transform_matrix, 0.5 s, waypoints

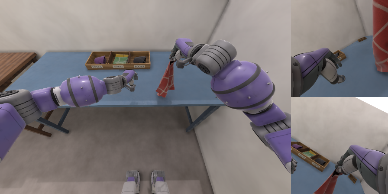R 544 -128 336, 49 18 -85, 85 10 51, 0, tips 13 42 125, 22 49 125, 4 50 126, -12 47 122. L 572 67 148, 33 -24 -91, -91 17 -37, 31, tips 15 -24 124, 21 -70 126, 4 -70 125, -13 -70 122. Base. Head 0 54. Camera 122 0 600, 59 0 -81, 0 -100 0
right matrix: -0.174 0.852 0.493 0.544 0.979 0.096 0.178 -0.128 0.104 0.514 -0.851 0.336; gripper: 0.000; thumb: 0.013 0.042 0.125; index: 0.022 0.049 0.125; middle: 0.004 0.050 0.126; ring: -0.012 0.047 0.122
left matrix: -0.243 -0.912 0.332 0.572 -0.957 0.168 -0.237 0.067 0.160 -0.375 -0.913 0.148; gripper: 0.031; thumb: 0.015 -0.024 0.124; index: 0.021 -0.070 0.126; middle: 0.004 -0.070 0.125; ring: -0.013 -0.070 0.122
base: 0.000 0.000 0.000
head: -0.001 0.943

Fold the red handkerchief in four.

right matrix: -0.202 0.873 0.444 0.554 0.971 0.120 0.207 -0.129 0.127 0.473 -0.872 0.401; thumb: 0.018 0.063 0.116; index: 0.019 0.037 0.120; middle: 0.005 0.042 0.122
left matrix: -0.243 -0.912 0.331 0.572 -0.957 0.168 -0.237 0.066 0.161 -0.375 -0.913 0.148; gripper: 0.030; index: 0.021 -0.069 0.126
base: 0.001 0.000 0.000
head: -0.002 0.942
